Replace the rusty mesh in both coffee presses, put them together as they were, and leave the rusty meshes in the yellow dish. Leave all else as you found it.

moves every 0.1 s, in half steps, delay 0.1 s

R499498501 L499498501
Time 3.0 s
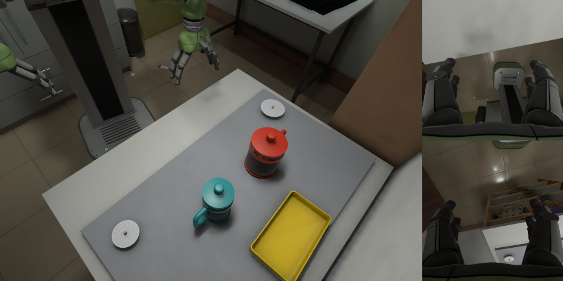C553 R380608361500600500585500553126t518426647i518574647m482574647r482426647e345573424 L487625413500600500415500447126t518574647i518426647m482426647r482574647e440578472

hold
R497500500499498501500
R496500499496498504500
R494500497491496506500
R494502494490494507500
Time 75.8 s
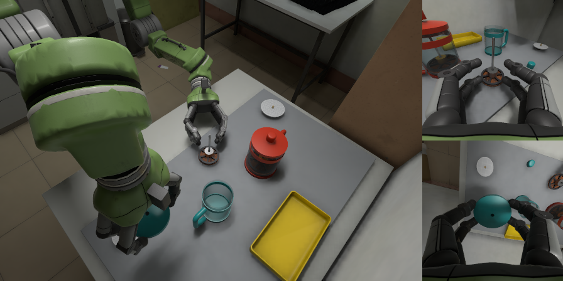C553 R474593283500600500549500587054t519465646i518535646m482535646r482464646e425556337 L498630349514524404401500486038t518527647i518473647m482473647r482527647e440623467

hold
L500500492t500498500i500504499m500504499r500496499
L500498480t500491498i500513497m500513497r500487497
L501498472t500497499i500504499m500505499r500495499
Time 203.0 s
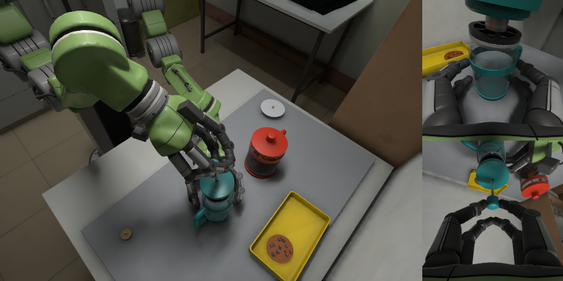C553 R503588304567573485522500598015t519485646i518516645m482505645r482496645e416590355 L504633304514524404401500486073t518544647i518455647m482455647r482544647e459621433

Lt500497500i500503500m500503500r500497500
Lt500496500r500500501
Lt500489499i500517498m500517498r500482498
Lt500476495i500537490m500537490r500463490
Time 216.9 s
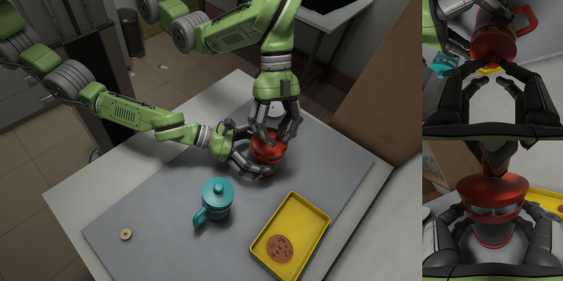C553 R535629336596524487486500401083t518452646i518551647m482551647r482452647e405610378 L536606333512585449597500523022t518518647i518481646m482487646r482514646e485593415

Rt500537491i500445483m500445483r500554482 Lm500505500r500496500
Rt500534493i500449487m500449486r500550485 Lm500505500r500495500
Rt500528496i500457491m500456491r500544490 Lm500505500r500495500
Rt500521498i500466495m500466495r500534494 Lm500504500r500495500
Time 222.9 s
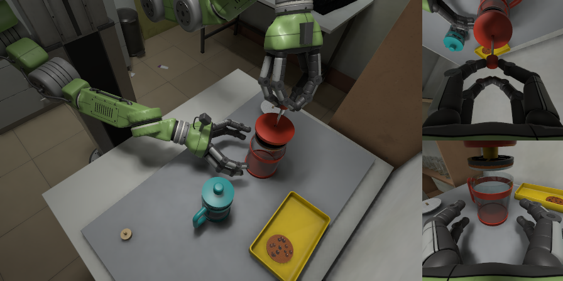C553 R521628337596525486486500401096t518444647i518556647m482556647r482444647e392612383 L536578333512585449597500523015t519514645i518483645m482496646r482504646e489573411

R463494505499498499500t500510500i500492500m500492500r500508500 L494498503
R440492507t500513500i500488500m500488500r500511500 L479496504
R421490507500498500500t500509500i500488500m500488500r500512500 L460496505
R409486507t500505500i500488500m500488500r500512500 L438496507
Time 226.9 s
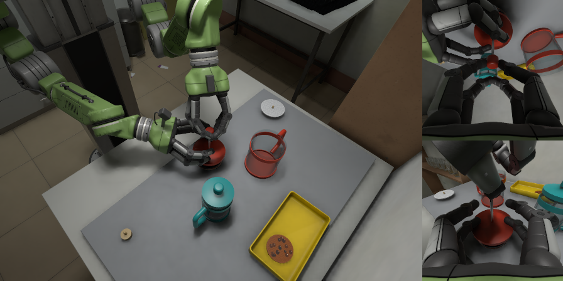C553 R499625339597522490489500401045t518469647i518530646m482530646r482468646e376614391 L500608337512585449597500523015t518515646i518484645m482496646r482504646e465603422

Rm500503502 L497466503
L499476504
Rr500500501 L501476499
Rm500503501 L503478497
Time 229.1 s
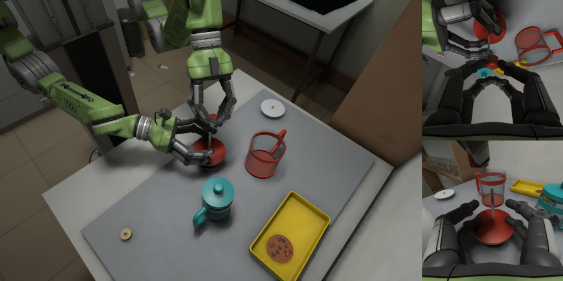C553 R499625339597524490490500401045t518469647i518530646m482532647r482469647e376613391 L503600341516585449596500529014t517515646i518484645m482496646r482504646e466599422

R467484509500504500500m500501500r500499500 L538516571500468500500i499544469
R450490509500508500500m500498499r500501499 L536534569500470500500i499544469
R443496502500512500500m500497499 L529554556500474500500i498544469
R444500490500516500500 L522570540501480499500i498544469
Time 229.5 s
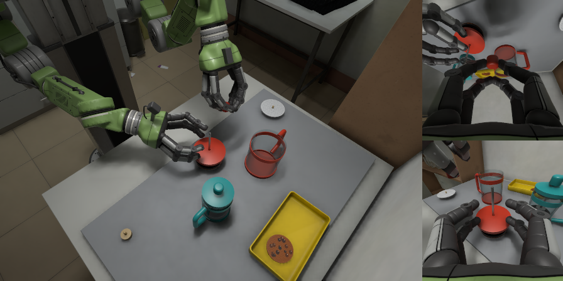C553 R491622340596524486485500401045t518469647i518530646m482533647r482468647e371612395 L512606356527585454586501551014t518515646i518484645m482496646r482504646e464604431

R452502468499520499500 L518580527501484499500i498544469
R463506447499524499500 L515582524500486500500i498544469
R467506437500528500500 L512576524500488500500i498544469
R466506433500530500500 L510568521500490500500i498544469
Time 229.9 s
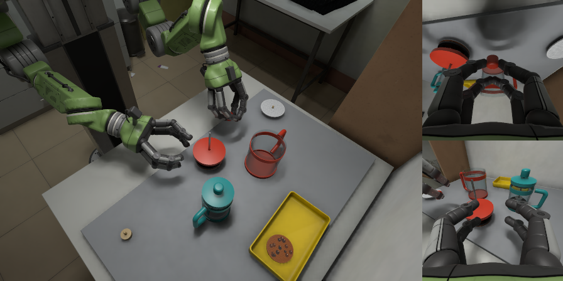C553 R481623332592524470470500405045t518469647i518531646m482532646r482468646e365610401 L516623362532585457580500560014t518515646i518484645m482496646r482504646e460614439

R466506433500530500500 L507556516500492500500i498544469
R466506436500528500500 L503544511i498544469
R474504450500524500500 L500530506i498544469
R482504467500516500500 L499520501i498544469
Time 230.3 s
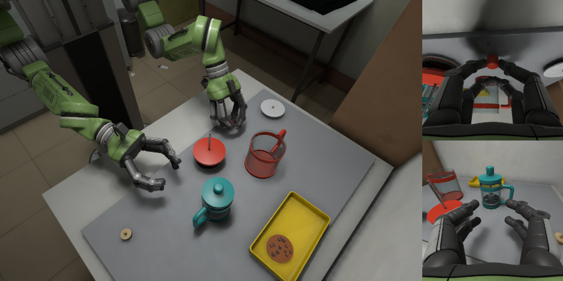C553 R474624317584524452451500413045t518469647i518531646m482531646r482468646e366609401 L517634365534585459577500564014t518515646i518484645m482496646r482504646e457619444

R490502484500508500500 L499510501i498544469
Li498544469
L499500501i498544469
Li498544469
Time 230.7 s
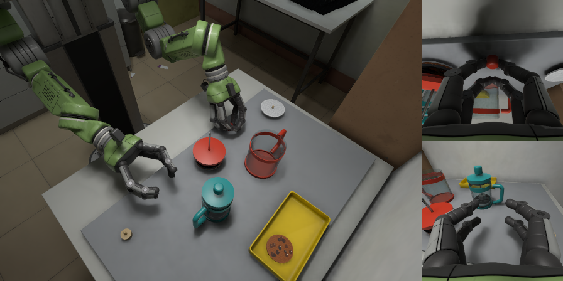C553 R472625313582524448446501416045t518469647i518531646m482531646r482468646e366608401 L517636365534585459577500564014t518515646i518484645m482496646r482504646e456620445

Li498544469
Li498544469
Li498544469
L501500501i498544469
Li498544469
Li498544469
Li498544469
Li498544469
Lt500483492i499525488m500525485r500475485
L499500501500498500500t501500500i500501500m500501500r500499500
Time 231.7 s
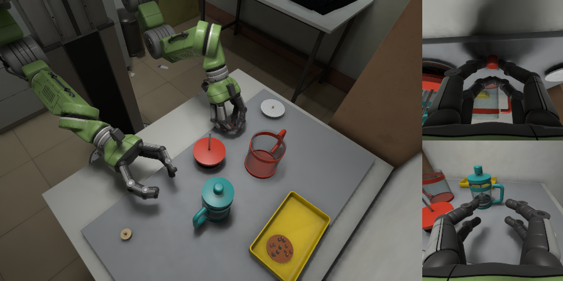C553 R472625313582524448446500416045t518469647i518531646m482531646r482468646e366608401 L518637365534585459577500564015t518515646i518484645m482496646r482505646e457620445

Lt500501500i500499500m500499500r500501500
Lt500501500i500499500m500499500r500501500
L499500501t500501499i500499499m500499499r500501499
Lt500502499i500498499m500498499r500502499
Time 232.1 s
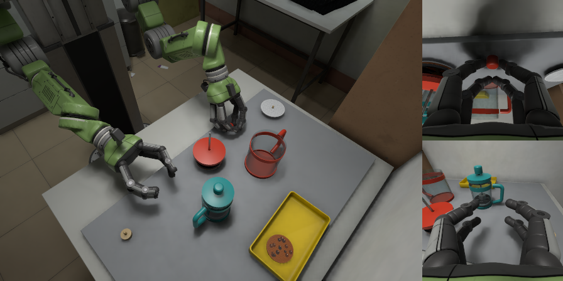C553 R472625313582524448446500416045t518469647i518531646m482531646r482468646e366608401 L518637365534585459576500565020t518517646i518481646m482493647r482507647e457620445

L499490501t500508500i500492500m500489500r500511500
L499474501t500510501i500491501m500486500r500514500
L497456500503506500500t500505501i500495502r500512501
L496440496506516503500t500500501i500500501m500493500
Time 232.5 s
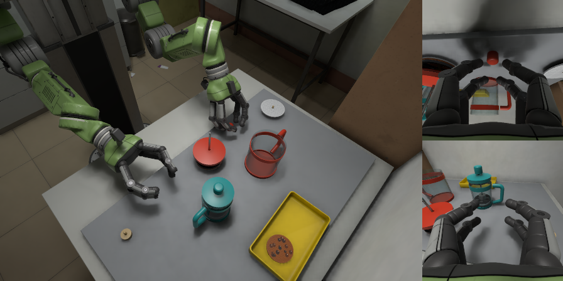C553 R472625313582524448446500416045t518469647i518531646m482531646r482468646e366608401 L517633365534585460577500564035t518525646i518474646m482483646r482517646e457619445

L495436486514534509500t500496500i500503500r500503500
L491442476524556513500t500497500i500504500r500502500
L491446470531570515500
L489448469535578511500
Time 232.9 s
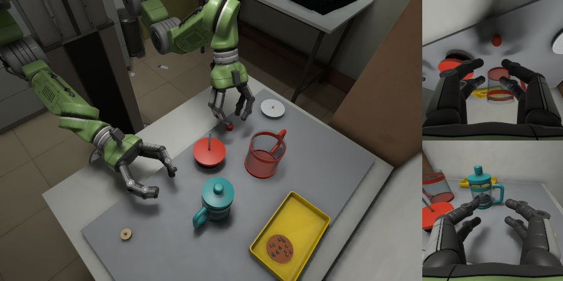C553 R472625313582524448446500416045t518469647i518531646m482531646r482468646e366608401 L515621361515592464593499536030t518523647i518477647m482478646r482522646e465609435

L486450469538578505500
L482452467538576499500
R497498503 L474456461533570496500
L461464451527558493500
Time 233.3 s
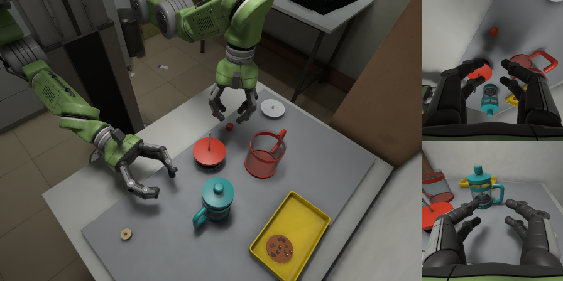C553 R472625313582524447446500416045t518469647i518531646m482531646r482468646e366608401 L511609352497600491596500472028t518522647i518478647m482478646r482522646e474579417

Re501502499 L450476445519540493500e481434446
L446492447507518496500e480468456
L454510458e484502469
L471532475499500499500e486522486
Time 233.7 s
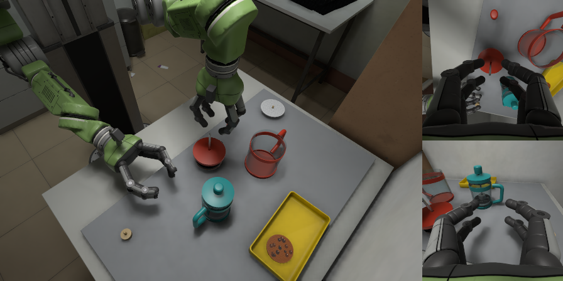C553 R472625313582524447446501416045t518469647i518531646m482531646r482468646e366608401 L502606342500600501589500455028t518522647i518478647m482478646r482522646e471570408

Re501502499 L486548488e493532496
Re501498499 L496566499e497544503
Re501496499 L500568503e498544507
L500552503
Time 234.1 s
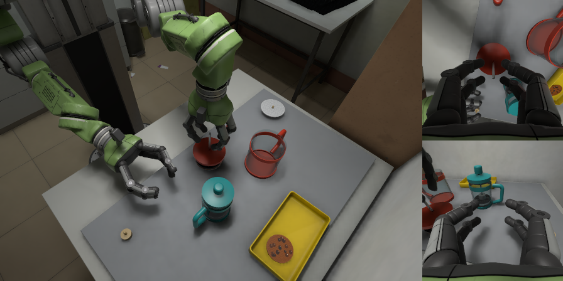C553 R472625313582524448446501416045t518469647i518531646m482531646r482468646e366608401 L499619339500600500589500455028t518522647i518478647m482478646r482522646e469576407

L499532501
hold
L500500503
hold
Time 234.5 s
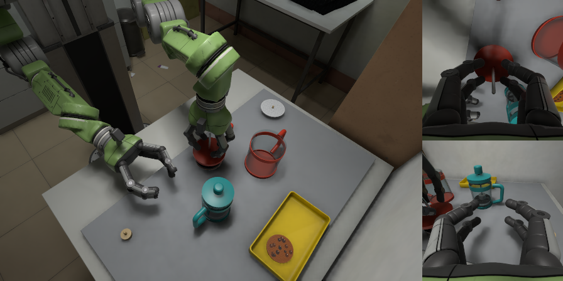C553 R472625313582524448446501416045t518469647i518531646m482531646r482468646e366608401 L499624339500600500589500455028t518522647i518478647m482478646r482522646e468581408

hold
hold
L500512503t500498500i500502500m500502500r500498500
L500524503t500495500i500505500m500504500r500495500
L500532506i500505500m500504500
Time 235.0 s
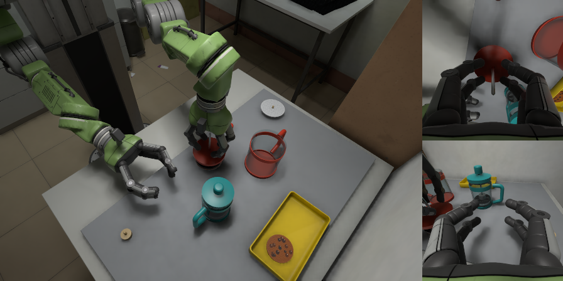C553 R472625313582524448446501416045t518469647i518531646m482531646r482468646e366608401 L499627339500600500589500455027t518521646i518479647m482479646r482522646e468583408

L500532506t500495500i500505500m500504500r500495500
L500542506t500495500i500500501m500504500r500496500
L501554504503494503500r500496500
L503556506503466503500t500496500i500498501m500503501r500496500
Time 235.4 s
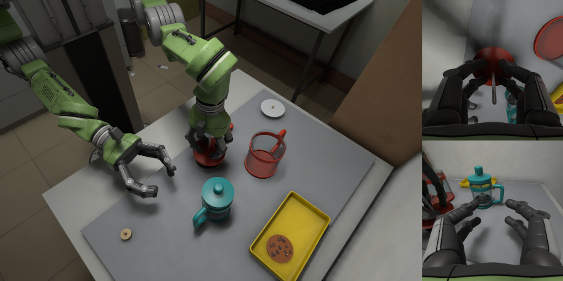C553 R471624314582524447446500416045t518469647i518531646m482531646r482468646e366608401 L499628340501600498589498455017t519515646i518482645m482483646r482516646e469585408

L504554504504434504500t500497501r500497501
L504554504504420504500t500497501r500497501
L504554504504416504500i500497502r500497501
L503554506504416504500t500504502i500497502m500502501r500497501
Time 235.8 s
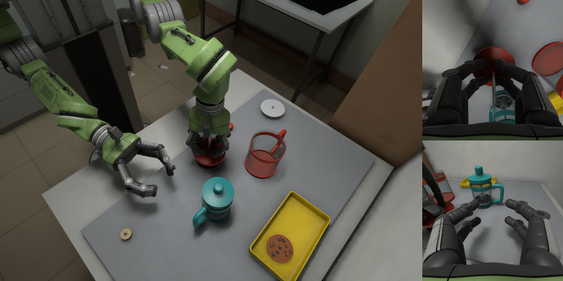C553 R471625314582524447446500416045t518469647i518531646m482531646r482468646e366608401 L499628339501600498600499494012t519509645i518482645m482485645r482512645e468583408

L501554507504416504500i500497502
L500554506506416503500i500497502r500498502e496514507
Re500498500 L500552506506414503500m500502502r500498502e497524506
L500544506503408503500r500503502e499522504
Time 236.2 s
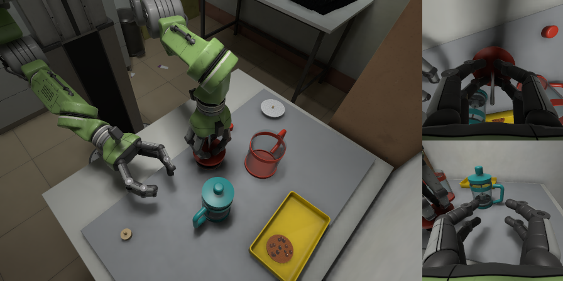C553 R471625314582524447446500416045t518469647i518531646m482531646r482468646e366608401 L499628339501600498584500554012t519509644i518481645m482487645r482507645e468579409

L500534506503400503500m500502501e496514504
L500526506506398503500m500503501e499510501
L499520504506398503500m500503501e499510499
L499520504503396503500e500508500
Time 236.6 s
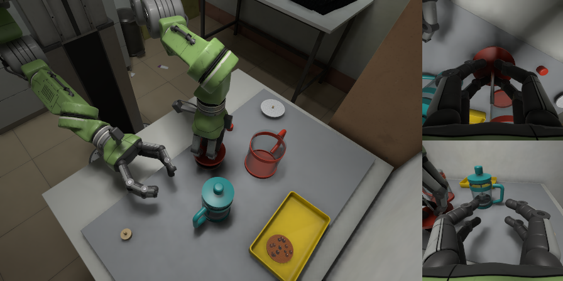C553 R472625313582524448446500416045t518469647i518531646m482531646r482468646e366607401 L499628339501600499518501598012t519509645i518481645m482489646r482507645e468579409

L500520506501396501500m500503501e497508503
L498520507501396501500m500503501e499510501
L497520506503396503500m500504501e499510501
L497520506503396503500m500504501e499510501
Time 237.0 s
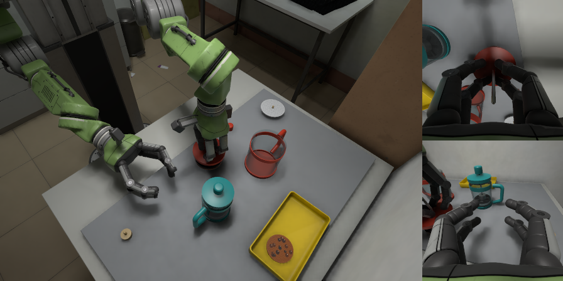C553 R472625313582524448446500416045t518469647i518531646m482531646r482468646e366607401 L500628339501600499444501583014t519510645i518480646m482492646r482508646e468579409

L497520506503398503500t500496499i500507498m500507497r500493497e497508503
L494522506501398501500e497510503
L494520506500396503500e497514503
L496518504500396503500e500510503
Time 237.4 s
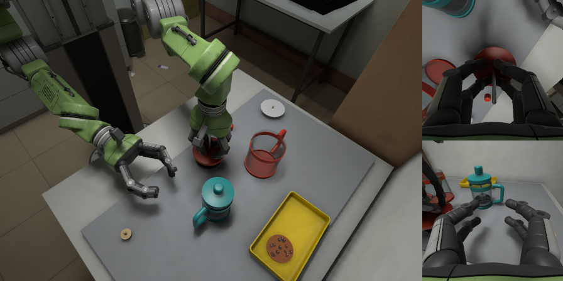C553 R472625313582524448446500416045t518469647i518531646m482531646r482468646e366607401 L500628339501600499402501520005t519507644i518485644m482494645r482506645e468579409

L497518503501396501500e500506500
L499518501501396501500e500506500
L497516503500404503500e500504503
L499502501500440503500e500502500
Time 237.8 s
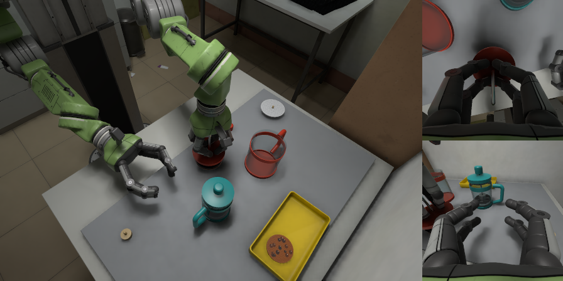C553 R472625314582524448446500416045t518469647i518531646m482531646r482468646e366607401 L499628339501600500412501453003t519506644i518487644m482494645r482506644e468579409

L499490501500478500500
L499488501t500499500i500502500m500507498r500493498
Lt500498499i500504499m500509497r500491497
L497496503500500500500t500502502i500497502m500499501r500501501
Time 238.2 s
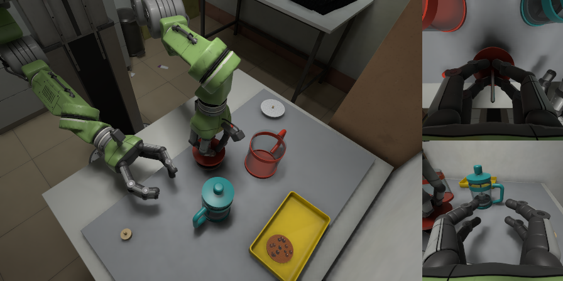C553 R472625313582524448446501416045t518469647i518531646m482531646r482468646e366607401 L500627339500600500427500432003t519506644i518487644m482494645r482506645e468578409

Lt500500502i500499503m500502501r500498501
Li500499503
L500500503500508500500t500497501i500502501
L500500503500548500500i500505500
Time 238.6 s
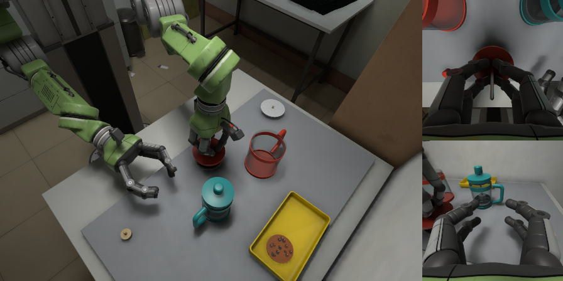C553 R472625313582524448446501416045t518469647i518531646m482531646r482468646e366607401 L499626339500600500427500432003t519506646i518487647m482493647r482507647e468578409

L497500503500556500500i500505500e500516497
L497500503500528500500i500505500
Li500506500
Lt500491495i500513494m500515493r500486493
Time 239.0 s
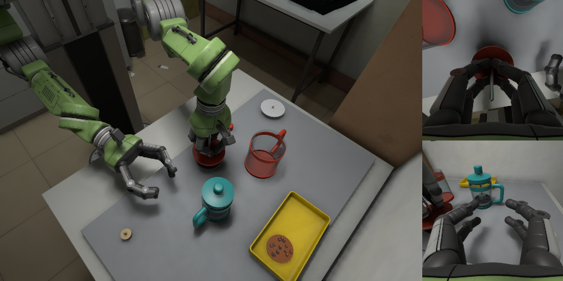C553 R472625313582524448446501416045t518469647i518531646m482531646r482468646e366607401 L499627339500600500411500455000t519505647i518491647m482493648r482507647e468580408

Lt500488494i500516492m500519491r500482491
R500498503 L500498503500500500500t500494497i500508496m500510496r500490496
Lt500497499i500503498m500505498r500494498
L500498503500510500500t500498499r500495498
L499498504500526500500m500505497
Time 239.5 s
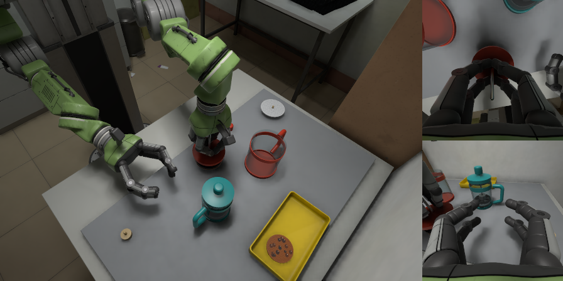C553 R472625313582524448446501416045t518469647i518531646m482531646r482468646e366607401 L499626339500600500411500455000t519504647i518492647m482495647r482507647e468580408

L499498504499554499500
L499500501500586500500t500497498r500494497
Re501498499 L500502503500608500500e504524493
L500500503499614501500r500495497
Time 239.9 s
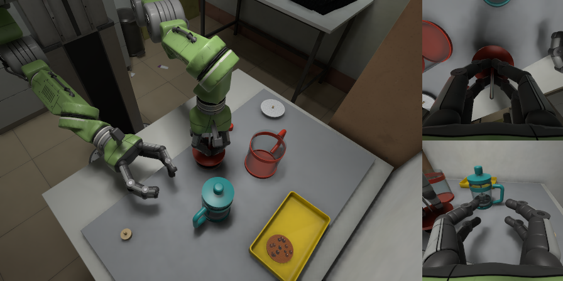C553 R472625313582524448446501416045t518469647i518531646m482531646r482468646e366607401 L499626340500600500400500494000t519504646i518492647m482494647r482506647e468582408

L500500503500614500500e501506499
L499498501500614500500
R499498501 L497500503500616500500t500498499i500504498m500505498e500502497
L500500503500616500500r500495498
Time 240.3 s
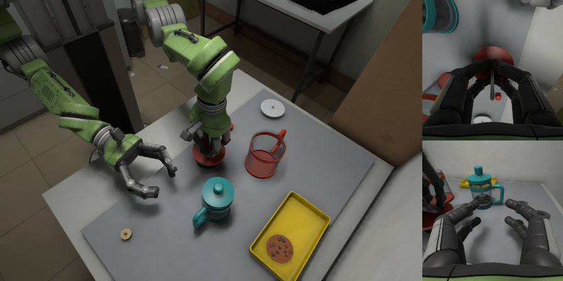C553 R472625313582524448446500416045t518469647i518531646m482531646r482468646e366606401 L499627339500600500431500572000t519504646i518492646m482494647r482507646e469584407

L500498503500616500500e503502497
Re501508499 L500498503500614500500e500496500
L500500503500614500500
L499500501500614500500m500504498e501502499
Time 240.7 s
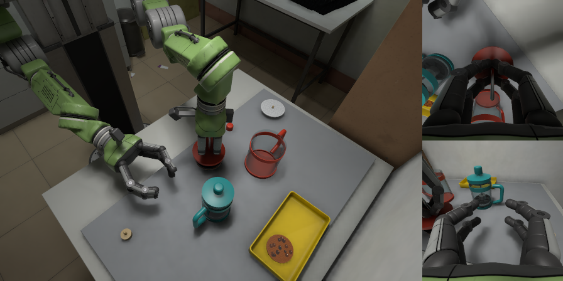C553 R472625313582524448446501416045t518469647i518531646m482531646r482468646e366607401 L499627340500600500522500598000t519505646i518492646m482494647r482507646e469585407

L499498501499616499500r500496498e500496500
Re501500499 L497498503499616499500e499496501
L499500504500616500500
Re501504499 L500498503500616500500e503500497
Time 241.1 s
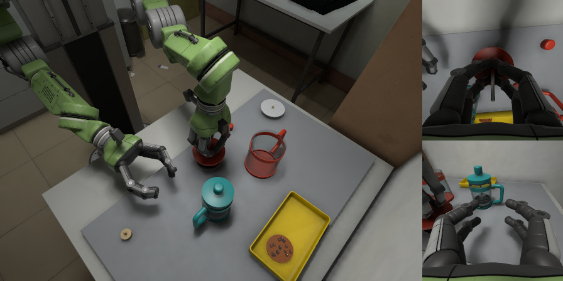C553 R472625313582524448446501416045t518469647i518531646m482531646r482468646e366607401 L499627340500600500589500545000t519505646i518492646m482494647r482507646e469585407

L501498501500614500500m500504498e503498497
L500500503500614500500e501500499
L500500503499616499500e501502499
L499498501499616499500e501502499
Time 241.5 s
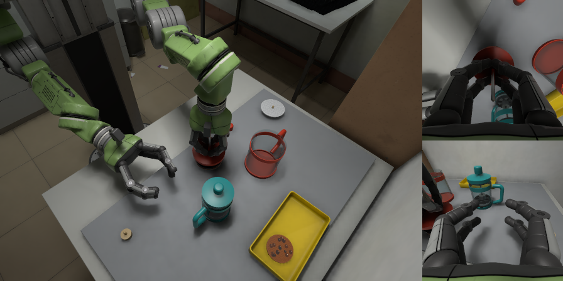C553 R472625313582524448446501416045t518469647i518531646m482531646r482468646e366608401 L499627339500600500592500461000t519505646i518492646m482494646r482507646e469585407

L497498503500614500500e501502499
L499498504500614500500i500503499e501500499
L500500503499616499500
L499500501499616499500
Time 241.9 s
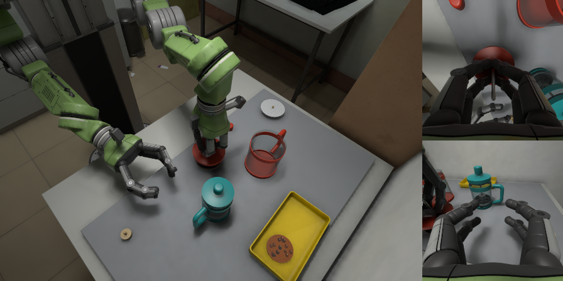C553 R472625313582524448446501416045t518469647i518531646m482531646r482468646e366608401 L499627340500600500539500408000t519505646i518492646m482494646r482507646e469585407

L500506503500588500500
L500518503500542500500
L499520504500484500500m500503498
L500520506501428501500t500486492i500520489m500520488r500479488
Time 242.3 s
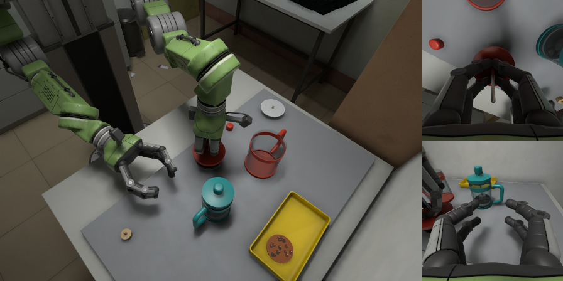C553 R472625313582524448446501416045t518469647i518531646m482531646r482468646e366608401 L499628339500600500478500402000t519504646i518492646m482494646r482507646e469589407

L500520503501394501500t500475483i500536475m500536474r500464474
L500518503501384501500t500469477i500542466m500543464r500457464
L500516506501382501500i500542467r500458465
L500516506501380501500t500470479r500458466
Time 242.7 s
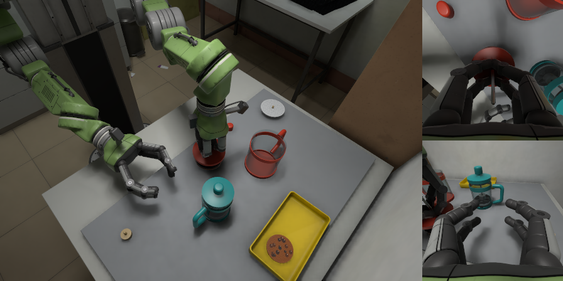C553 R472625313582524448446501416045t518469647i518531646m482531646r482468646e366608401 L499628339501600499553499415000t519502644i518493644m482496644r482505644e468585408

L499516504501382501500m500543466
L499516504501382501500e500492503
L499516504501382501500r500457466
L499516504500382503500e500500503
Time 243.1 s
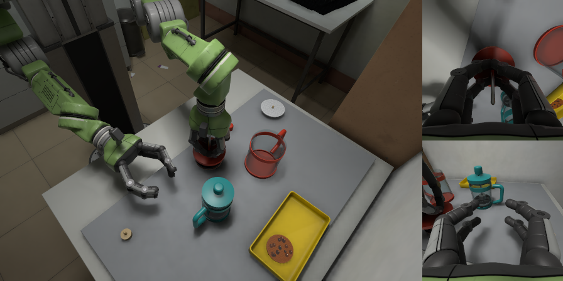C553 R472625313582524448446501416045t518469647i518531646m482531646r482468646e366608401 L499628339501600499597499475000t519502644i518493644m482496644r482505644e468581408

L497516506500382503500m500543465e501508501
L497516506501382501500e501506501
L499516504501382501500e500506500
L497516506501380501500e503508500
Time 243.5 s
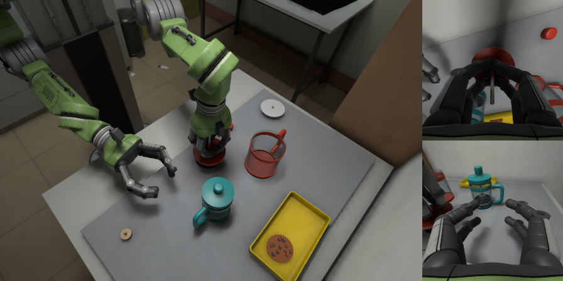C553 R472625313582524448446500416045t518469647i518531646m482531646r482468646e366608401 L499628339501600499581500558000t519502644i518493644m482496645r482505645e468580409

L497516506501382501500e501508501
L499516504500382503500i500543467m500544465e501506501
L499516504500382503500e501508501
L497516506501382501500e501508499
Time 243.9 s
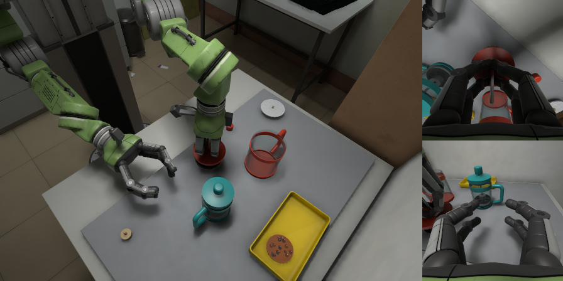C553 R472625313582524448446500416045t518469647i518531646m482531646r482468646e366608401 L499628339501600499507501600000t519502644i518493644m482496645r482505645e468580409

L499516504501382501500e500506500
L497516503501382501500e500508500
L499516504500382503500e501510501
L499516504500382503500e501506501
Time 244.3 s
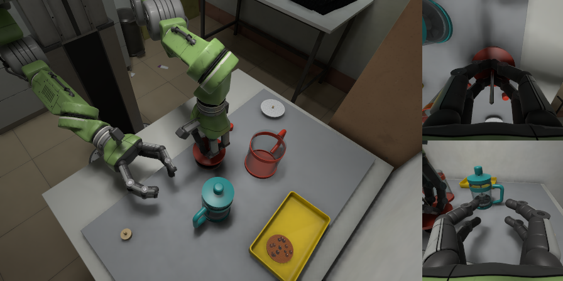C553 R472625313582524448446500416045t518469647i518531646m482531646r482468646e366608401 L499628340501600500421501561000t519502644i518493645m482496645r482505645e468580409

L497516503500382503500e501506501
L497516503501382501500e500510500
L499516504501380501500e500506500
L499516504500382503500e500504503
